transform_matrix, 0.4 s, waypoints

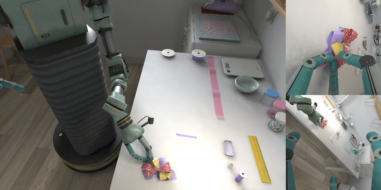R 423 -242 1115, 65 56 -52, 76 -55 35, 142, tips 0 -82 147, 71 41 147, -71 41 147. L 642 77 775, 78 9 -62, 59 18 78, 8, tips 0 21 147, 7 -3 146, -7 -3 145. Camera 903 -124 1469, -57 40 -72, 58 82 -1
right matrix: 0.090 0.758 0.646 0.423 0.616 -0.552 0.562 -0.242 0.783 0.347 -0.516 1.115; gripper: 0.142; thumb: 0.000 -0.082 0.147; index: 0.071 0.041 0.147; middle: -0.071 0.041 0.147
left matrix: -0.186 0.594 0.783 0.642 0.979 0.182 0.094 0.077 -0.087 0.784 -0.615 0.775; gripper: 0.008; thumb: 0.000 0.021 0.147; index: 0.007 -0.003 0.146; middle: -0.007 -0.003 0.145

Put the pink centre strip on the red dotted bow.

right matrix: 0.088 0.762 0.641 0.423 0.611 -0.550 0.570 -0.241 0.787 0.342 -0.514 1.115
left matrix: -0.183 0.594 0.784 0.645 0.979 0.184 0.090 0.077 -0.091 0.783 -0.615 0.791; gripper: 0.000; index: 0.004 -0.002 0.144; middle: -0.004 -0.003 0.144
